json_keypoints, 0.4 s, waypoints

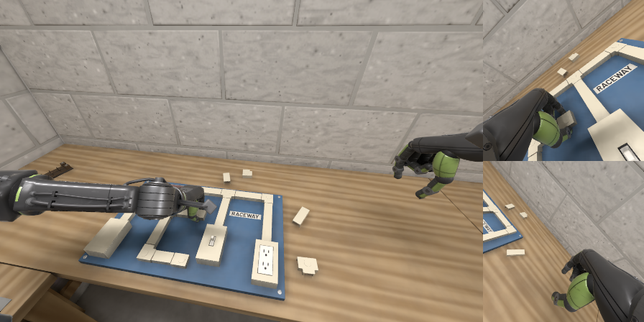R 441 -291 233, 1 0 -100, 96 29 1, 25, tips 15 19 125, 15 75 125, 6 43 74, -10 40 66, -21 39 59. L 440 199 32, 7 -2 -100, -100 1 -7, 12, tips 14 -29 124, 15 -66 125, 6 -45 63, -10 -43 57, -22 -42 52. Base. Camera 105 13 499, 79 13 -59, 16 -99 0
{"right": {"points": [440.1, -291.0, 352.5, 419.5, -298.0, 232.3, 462.8, -284.8, 232.7], "thumb": [15.3, 18.7, 124.6], "index": [14.8, 74.8, 125.3], "middle": [6.5, 43.3, 74.3], "ring": [-9.7, 40.2, 65.7], "little": [-21.2, 38.5, 59.1]}, "left": {"points": [432.0, 201.6, 151.3, 424.4, 199.1, 30.5, 456.0, 198.8, 32.7], "thumb": [14.2, -28.8, 123.6], "index": [15.2, -65.8, 124.6], "middle": [6.5, -45.2, 63.4], "ring": [-9.8, -42.9, 56.7], "little": [-21.9, -41.5, 51.7]}, "base": [0.0, 0.0, 0.000]}

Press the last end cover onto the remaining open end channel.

{"right": {"points": [439.6, -291.4, 352.5, 419.2, -298.3, 232.3, 462.1, -285.2, 232.6], "thumb": [15.5, 19.1, 124.3], "index": [14.7, 74.2, 125.3], "middle": [5.7, 43.8, 74.1], "ring": [-9.7, 40.1, 65.3], "little": [-20.5, 38.7, 58.7]}, "left": {"points": [430.7, 201.8, 133.4, 428.0, 199.5, 13.0, 447.9, 199.3, 14.3], "thumb": [18.7, -64.8, 108.1], "index": [21.8, -31.6, 109.1], "middle": [6.5, -45.2, 62.4], "ring": [-9.9, -43.2, 56.3], "little": [-21.7, -41.5, 50.4]}}
